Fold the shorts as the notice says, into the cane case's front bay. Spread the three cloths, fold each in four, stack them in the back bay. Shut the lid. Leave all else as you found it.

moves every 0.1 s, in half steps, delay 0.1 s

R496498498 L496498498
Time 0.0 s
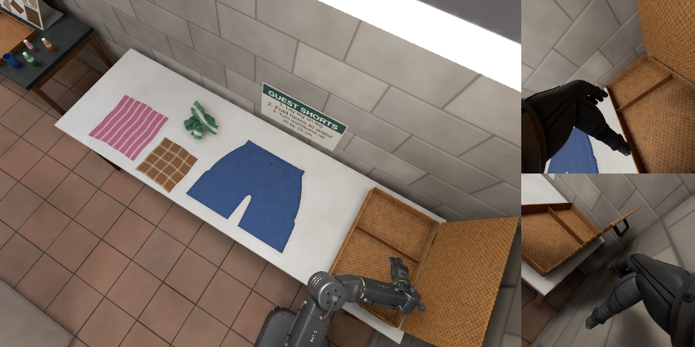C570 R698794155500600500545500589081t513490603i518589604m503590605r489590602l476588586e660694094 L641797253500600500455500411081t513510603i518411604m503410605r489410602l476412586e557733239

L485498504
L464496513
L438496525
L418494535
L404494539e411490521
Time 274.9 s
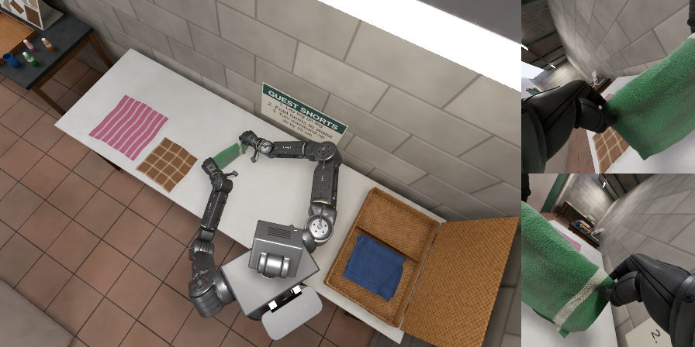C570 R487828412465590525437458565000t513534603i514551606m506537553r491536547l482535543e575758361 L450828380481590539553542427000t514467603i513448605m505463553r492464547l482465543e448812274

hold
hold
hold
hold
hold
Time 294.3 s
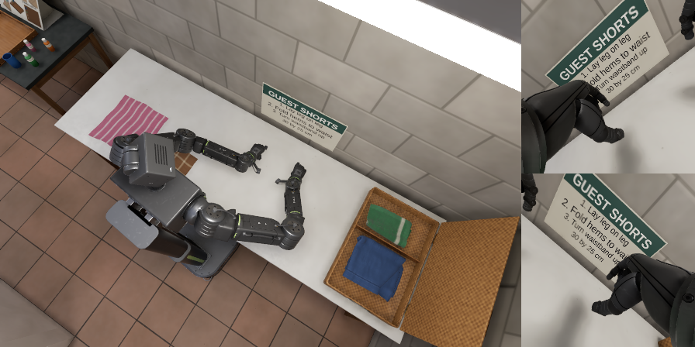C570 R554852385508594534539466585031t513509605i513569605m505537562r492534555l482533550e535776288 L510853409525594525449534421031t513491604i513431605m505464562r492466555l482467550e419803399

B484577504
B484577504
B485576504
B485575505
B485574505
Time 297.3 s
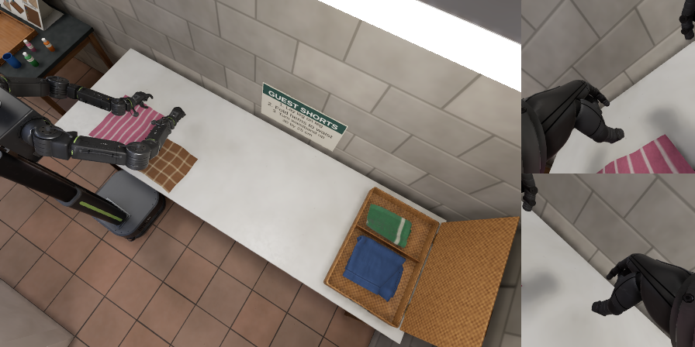C570 R396852463506594534534466588031t513509605i513569605m505537562r492534555l482533550e381776367 L352853484523594526454534418031t513491604i513431605m505464562r492466555l482467550e259803470

hold
hold
hold
hold
hold
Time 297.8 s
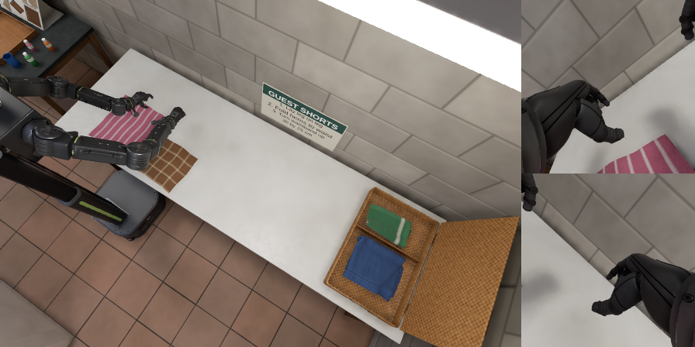C570 R397853463506594534534466588031t513509605i513569605m505537562r492534555l482533550e380776367 L352853484523594526454534418031t513491604i513431605m505464562r492466555l482467550e258803470

hold
hold
hold
R481498493498502499500i500501500 L476498499499500502500i500499500
R462500488497504501500t500499500 L452500498t500501500
R439500483496506500500 L422500499496500503500i500499500
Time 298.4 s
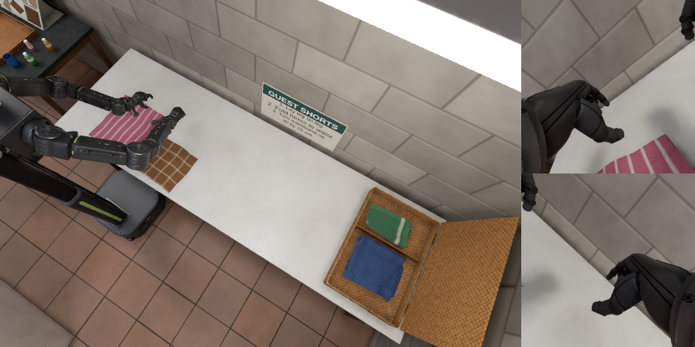C570 R396853463506594534534466588031t513509605i513569605m505537562r492534555l482533550e381775367 L351853484523594526454534418031t513491604i513431605m505464562r492466555l482467550e257803471

R426502479493506501500t500499500i500501500 L404502499496502504500i500499500
R418502477491506500500 L395502499495502506500t500501500e414508538
R417502474491506500500t500499500i500501500 L393504500495502506500t500501500i500499500e412502537
R417502474493506501500i500501500 L394504498495500506500t500501500i500499500e412498532
R417502474492508503500t500498500i500501500 L394504498494500508500t500501500i500499500
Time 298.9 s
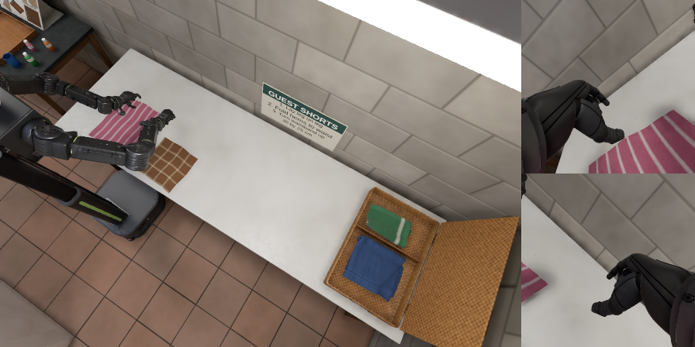C570 R381853459507595529538470588033t513508605i513570605m505537562r492534555l482533550e381774366 L332853484520595523452530418033t513492604i513430605m505464562r492466555l482467550e240805478

R417502474492508503500i500501500 L392502497494500508500t500501500i500499500
R414502475492508503500i500501500e496512513 L392504497495502506500t500502500i500499500
R414504475493506501500i500501500e496514518 L392504497495502506500t500501500i500499500
R414502475493506501500t500499500i500501500 L393504500495502506500t500501500i500499500
R416502476491506500500i500501500 L391504499494500508500t500501500i500499500
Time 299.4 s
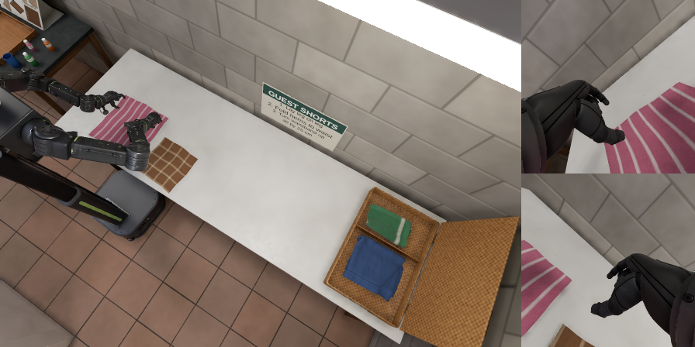C570 R363854453507597523544476587035t513507605i513572605m505537562r492534555l482533550e380776367 L309854484516597519450525417035t513493604i512428605m505464562r492466555l482467550e220804483

R416502476490508502500i500501500 L394504498495500506500i500499500e410470511
R417504474490508502500i500501500 L394502497495500506500t500501500i500499500e411464507
R417504474492508503500t500498500i500501500 L394502498495502506500t500501500i500498500e412458505
R419504475493508501500i500501500 L394504498494502508500t500501500i500499500e412456501
R420504476493506501500i500501500 L396504497495502506500t500501500i500499500e416454498
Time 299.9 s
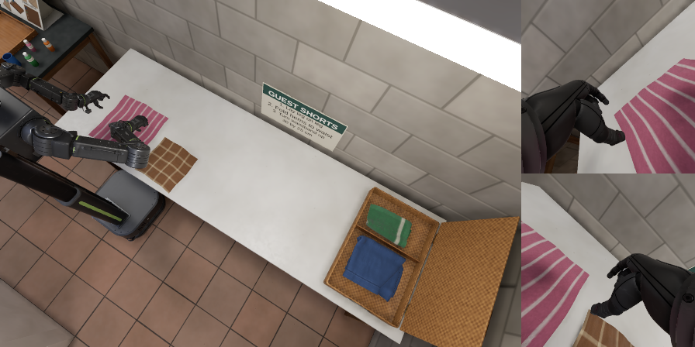C570 R346855448508598516549482585037t513506605i513573605m505537562r492534555l482533550e378782371 L286855484511598515448519416037t512494604i512427605m505464562r492466555l482467550e200798485

R432502480493506501500 L414502497496500504500
R450502484 L436502499496500503500
R470500489 L462502499498500504500
hold
hold
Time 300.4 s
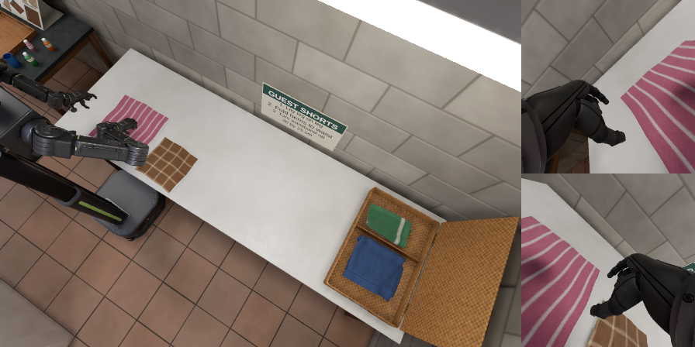C570 R332855444508599512553486584039t513504605i513574605m505537562r492534555l482533550e374789376 L269855484508599512447514416038t512495605i512426605m505464562r492466555l482467550e186790484

hold
L499498497
L499498497
L500498496
L502498496
L502498496
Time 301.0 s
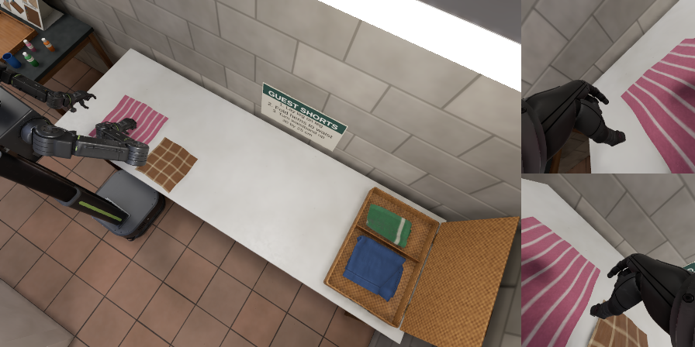C570 R332855444507599512552486584039t513504605i513574605m505537562r492534555l482533550e374789376 L268855484507599512447514416038t512495605i512426605m505464562r492466555l482467550e186789484

hold
hold
hold
R508512502497500501500 L506512501497498501500
R519528507 L513528502
R529546514495498502500 L521546506495498502500
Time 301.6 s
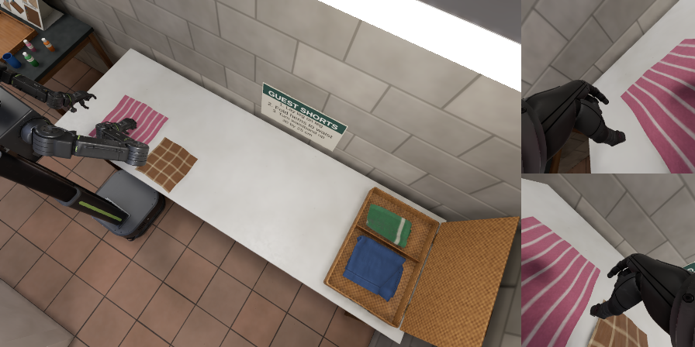C570 R332856444507599512552486584039t513504605i513574605m505537562r492534555l482533550e374789376 L269856484507599512447514416038t512495605i512426605m505464562r492466555l482467550e186790484

R534558517494496504500 L525558508494498504500
R534566517493496505500e496502513 L527566509493496505500
R530570515493496505500e494506517 L522568509493496505500
R525570512493496505500e490512520 L519570507493496505500
R519570512493498505500e486518520 L513570509492496503500
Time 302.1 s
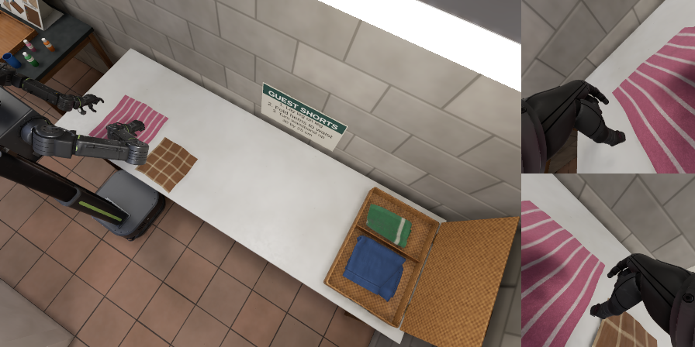C570 R339869448504600507551492586039t513504605i513574605m505537562r492534555l482533550e373790378 L274868486504600507449508414038t512495605i512426605m505464562r492466555l482467550e193796483

R515572510494498504500e480522521 L510572507492498503500
R511574510494498504500 L507574508494498504500
R507574508494498504500 L505576507494500504500
R504572506494500504500 L504574506e535524488
R499562502 L501560503496500503500
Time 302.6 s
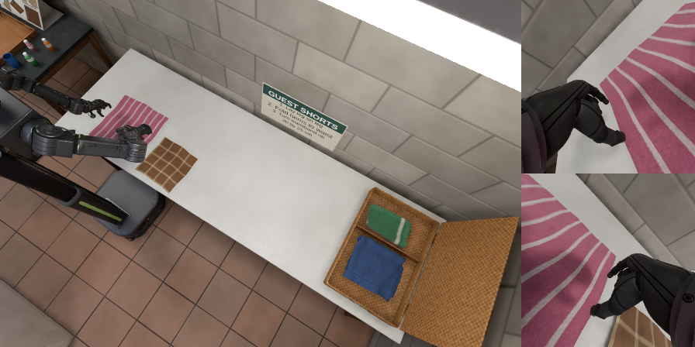C570 R342885450501600502549498587039t513504605i513574605m505537562r492534555l482533550e369795382 L276885487501600502450502413038t512495605i512426605m505464562r492466555l482467550e201802480

R498546499 L500544500
R499526497 L499524497
hold
L499502497
Rt500502500i500496500
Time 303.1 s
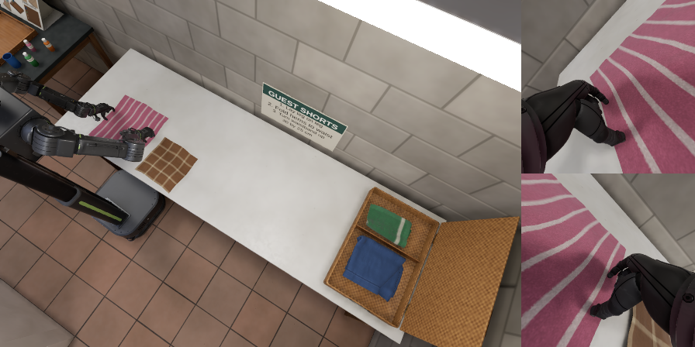C570 R342894451500600500550500587039t513504605i513574605m505537562r492534555l482533550e364800385 L277894488500600500450500413038t512495605i512426605m505464562r492466555l482467550e205805479

Rt500507500i501491500m500500498r500500498l500500499
Rt500512500i501486500m500500497l500500498
Ri501489499r500500497
Rt500508499m500500497l501500498 L500498500
R499502497i500497499r500500498l501500498
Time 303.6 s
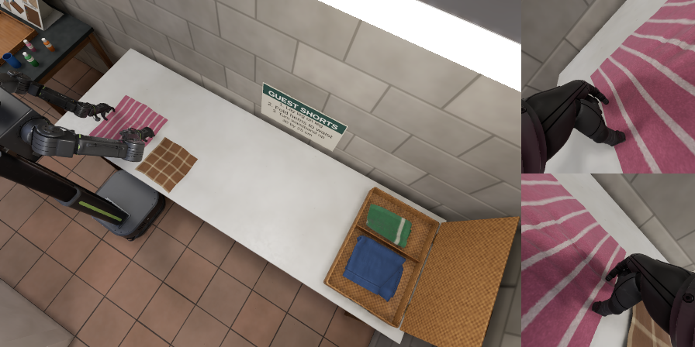C570 R342894451500600500550500587026t513511605i513563605m505537559r492534553l482533548e364800385 L277894488500600500450500413038t512495605i512426605m505464562r492466555l482467550e205805479

Rm500500497r500500498 L501500503
Rm500500499r500501498l500501499
Ri499500501r500501499
Rt500501500m500500502r500500501l500500501
Rm500500503r500500502l500499502 L499498497
Rt500501500
